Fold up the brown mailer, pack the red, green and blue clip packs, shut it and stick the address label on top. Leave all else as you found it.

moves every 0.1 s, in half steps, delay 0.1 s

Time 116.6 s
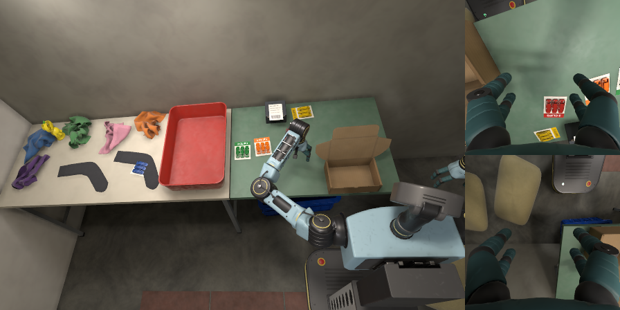C558 R680791376500600500400500502093t519445631i519554631m481554631r481446631e726752314 L535809431500600500404500529093t518554631i519445631m481446632r481554631e493772366

hold
hold
hold
B502501500
B509504500
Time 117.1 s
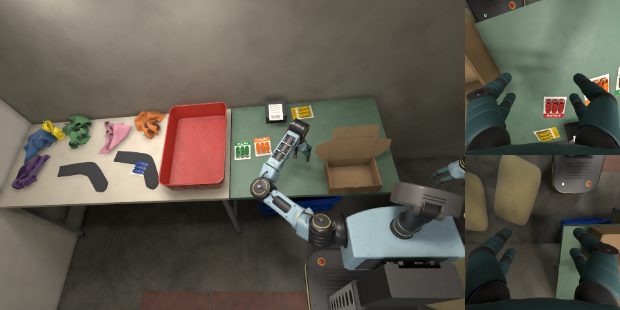C558 R680791376500600500400500502093t519445631i519554631m481554631r481446631e726752314 L535809431500600500404500529093t518554631i519445631m481446632r481554631e492771366

B521510500
B533515499
B543519499
B547522499
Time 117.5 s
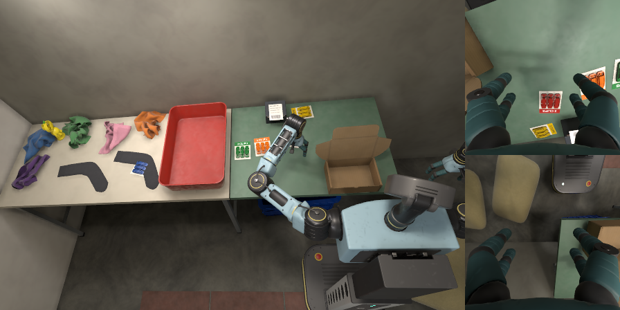C558 R675791389500600500400500503093t519445631i519554631m481554631r481446631e721753327 L530809444500600500404500529093t518554631i519445631m481446632r481554631e488772379

B547522500
B542519499
B533515499
B520509500
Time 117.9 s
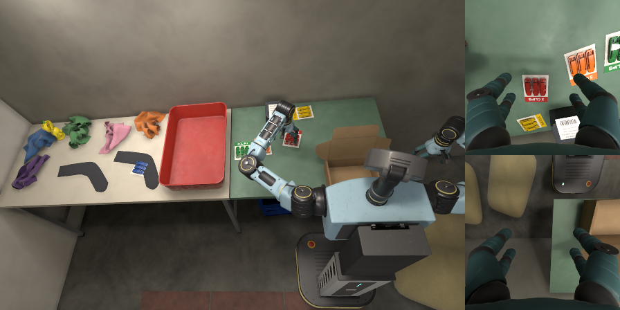C558 R666791408500600499400500503093t519445631i519554631m481554631r481446631e713752343 L522809463500600499404500530093t518554631i519445631m481446632r481554631e480771397

hold
hold
hold
hold
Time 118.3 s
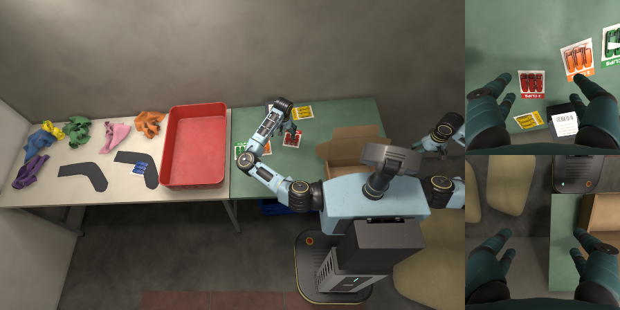C558 R666791407500600500400500503093t519445631i519554631m481554631r481446631e713752345 L522808462500600500404500529093t518554631i519445631m481446632r481554631e479771398

hold
hold
hold
hold
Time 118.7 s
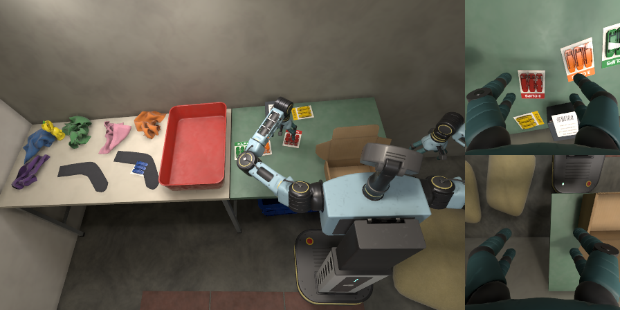C558 R666791408500600500400500503093t519445631i519554631m481554631r481446631e713752346 L522809463500600499404500529093t518554631i519445631m481446632r481554631e479771398

hold
hold
R498502496 L526518520
L551534544
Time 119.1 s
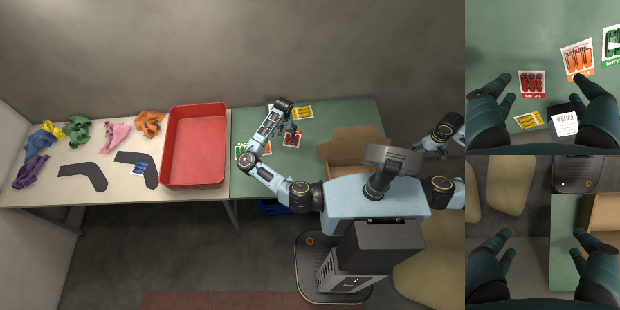C558 R666791408500600500400500503093t519445631i519554631m481554631r481446631e713752346 L522809464500600499404500529093t518554631i519445631m481446632r481554631e480772399

R500502496 L575550564
L579552569
L559540549
hold
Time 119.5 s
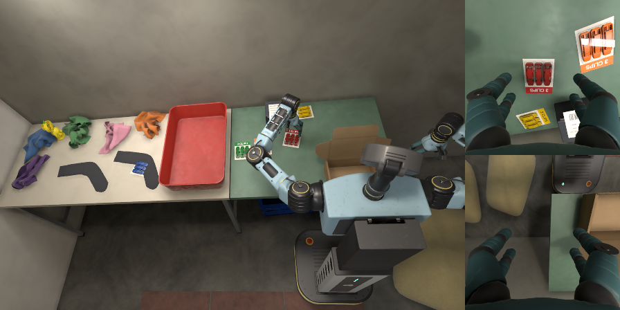C558 R666791408500600500400500503093t519445631i519554631m481554631r481446631e713753346 L534817475500600499404500529093t518554631i519445631m481446632r481554631e492774408

L511508506
hold
hold
hold
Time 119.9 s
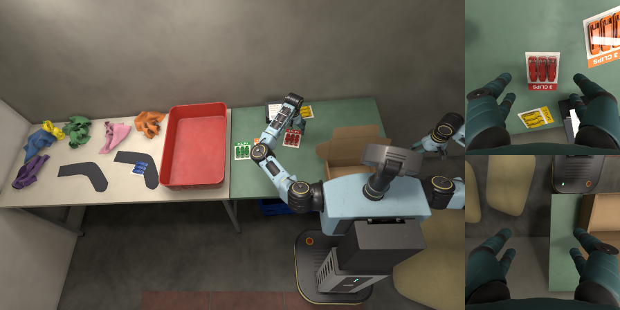C558 R666791408500600500400500503093t519445631i519554631m481554631r481446631e713752346 L535818476500600499404500529093t518554631i519445631m481446632r481554631e494774409

L501544497
L501584497
L500606496
L500602496
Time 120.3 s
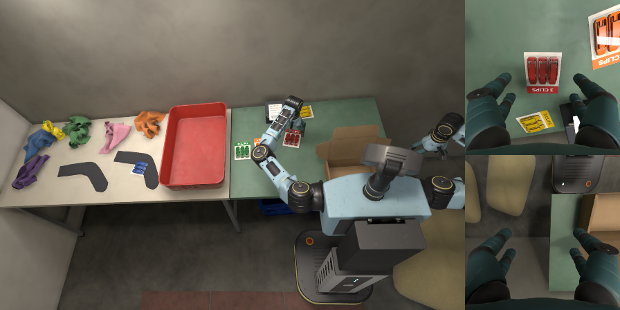C558 R666791408500600500400500503093t519445631i519554631m481554631r481446631e713752346 L535827476500600499404500529093t518554631i519445631m481446632r481554631e495778408

L500590494
L500576494
L498552494
L498530494
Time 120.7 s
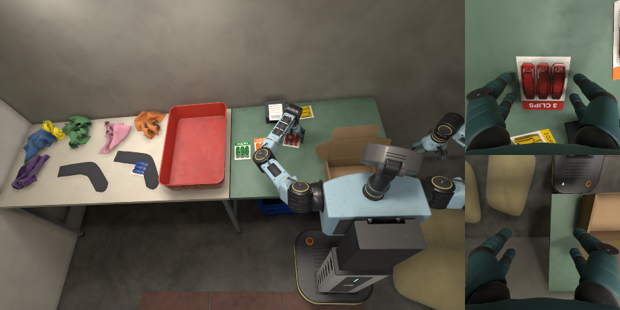C558 R666791408500600500400500503093t519445631i519554631m481554631r481446631e713752346 L535840476500600499404500529093t518554631i519445631m481446632r481554631e496782407

hold
hold
hold
hold
Lt500488500i500511500m500511500r500488500
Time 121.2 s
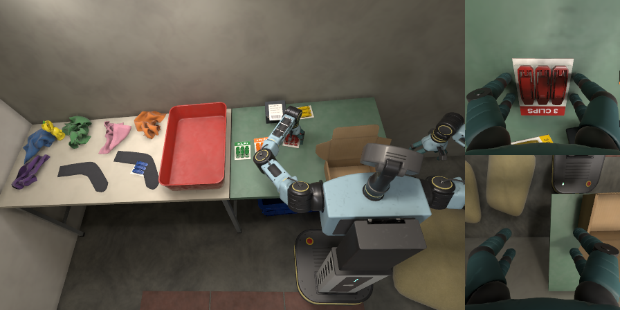C558 R666791408500600500400500503093t519445631i519554631m481554631r481446631e713752346 L535841476500600500404500529093t518554631i519445631m481446632r481554631e496783406

hold
Lt500488500i500511500m500510500r500489500
Lt500499500i500501500m500500499r500499500
Lt500496500i500507500m500507500r500493500
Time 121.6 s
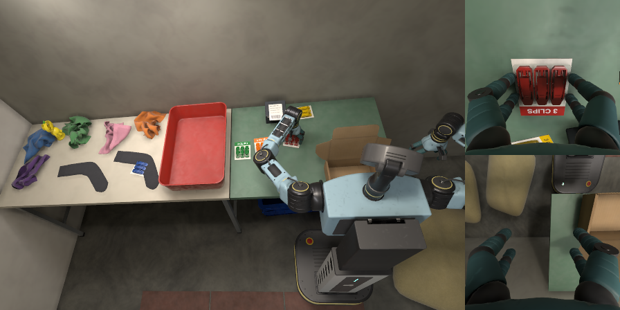C558 R666791408500600500400500503093t519445631i519554631m481554631r481446631e713752346 L535841476500600500404500529077t518545631i519452631m481452631r481546631e496783406

Lt500491500i500515500m500515500r500486500
Lt500488500i500519500m500519500r500483500
hold
Lm500517500
Li500517500
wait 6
L500476496
L500430496
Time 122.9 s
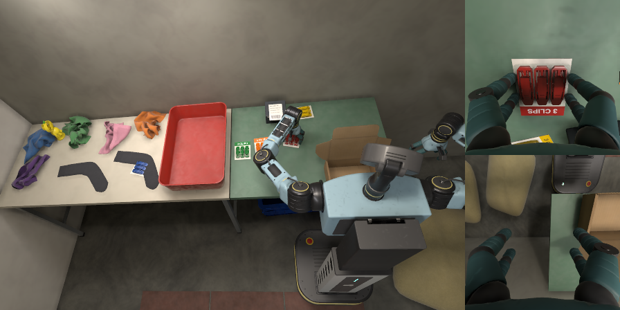C558 R666791408500600500400500503093t519445631i519554631m481554631r481446631e713752346 L535841476500600499404500529074t518544631i519454631m481454631r481545631e496783406

L499388492500498500500
L498364484e503446523
L495372457498494501500e487452510
L493398421496490500500
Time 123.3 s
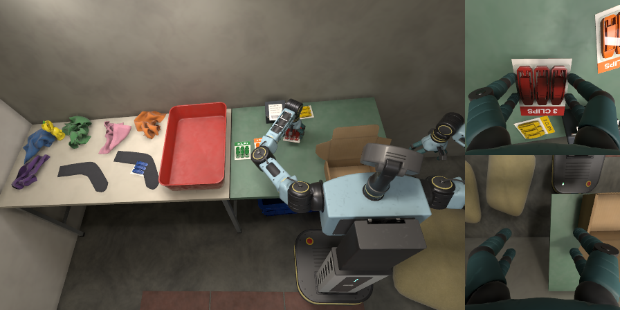C558 R666791408500600500400500503093t519445631i519554631m481554631r481446631e713752346 L535822474500600500404500528074t518544631i519454631m481454631r481545631e493776407

L490432387494486500500
L488462366492484501500e443486463
L487484354490482502500e437484453
L486494348489482500500e439488447
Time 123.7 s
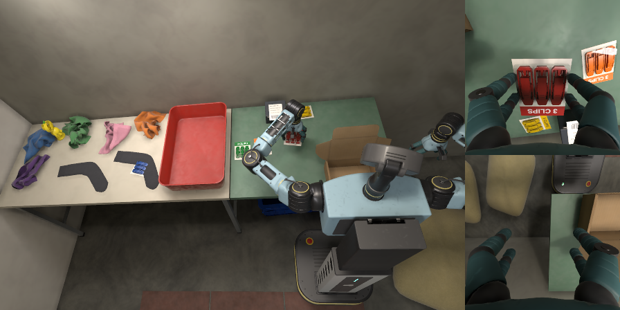C558 R666791408500600500400500503093t519445631i519554631m481554631r481446631e713753346 L533813453499600497402500519074t518544631i519454631m481454631r481545631e481774400

L485498346489480500500
L485500346489480500500
L490500346487480501500
L496500346487482501500
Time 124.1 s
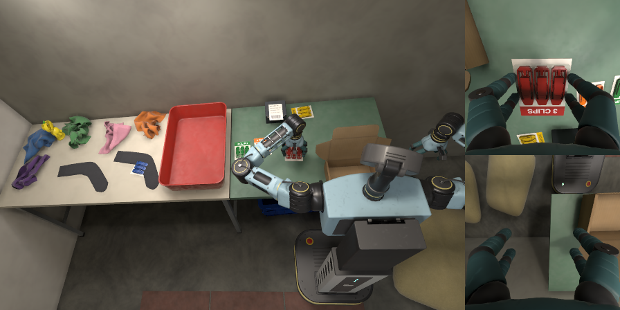C558 R666791408500600500400500503093t519445631i519554631m481554631r481446631e713753346 L531813429500600493400500509074t518544631i519454631m481454631r481545631e471772388

L518500356489484500500
L552500374492486501500
L588502398494490500500e542526554
L618502425e574524595
